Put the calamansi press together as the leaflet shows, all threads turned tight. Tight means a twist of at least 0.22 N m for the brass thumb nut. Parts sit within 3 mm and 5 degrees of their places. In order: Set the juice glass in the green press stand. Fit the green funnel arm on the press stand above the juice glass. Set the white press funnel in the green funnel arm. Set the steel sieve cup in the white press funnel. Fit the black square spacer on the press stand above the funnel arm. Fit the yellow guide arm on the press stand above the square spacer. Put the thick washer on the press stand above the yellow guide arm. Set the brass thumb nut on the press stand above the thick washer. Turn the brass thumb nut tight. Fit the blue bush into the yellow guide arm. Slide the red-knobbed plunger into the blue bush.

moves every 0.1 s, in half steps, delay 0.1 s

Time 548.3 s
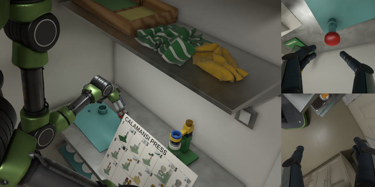C537 R560744347500600500600500506126t500425646i512574647m488574647e497657343 L488731529549587508484500599061t500540645i512461646m488461647e415684435

L494500502500500500500
hold
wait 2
L498508501
L500520503
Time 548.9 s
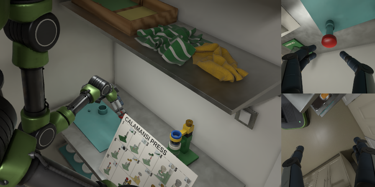C537 R560744347500600500600500506126t500425646i512574647m488574647e497657343 L487732530549587508484500599061t500540645i512461646m488461647e415684435

L500538503
L500548503t500496500i500504500m500504500
L498548501t500495500i500505500m500505500
L498540501t500495500i500505500m500505500
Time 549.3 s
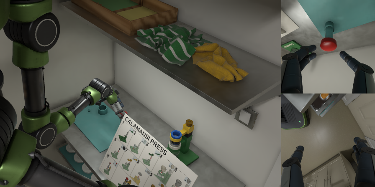C537 R560744347500600500600500506126t500425646i512574647m488574647e497657343 L487738531549587508484500599058t500538645i512463646m488463647e416684436

L497526500t500495500i500505500m500505500
L497512500t500495500i500505500m500505500
Lt500495500i500505500m500505500
Lt500495500i500505500m500505500
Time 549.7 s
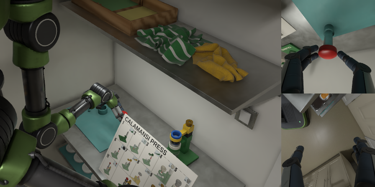C537 R560744347500600500600500506126t500425646i512574647m488574647e497657343 L487742531549587508484500599048t500533645i512468647m488468647e416684436

Lt500495500i500505500m500505500
Lt500501500i500499500m500505500
Lt500499500i500501500m500501500
L497498500t500493498i500505499m500504499
L497488500t500486497i500510498m500508498
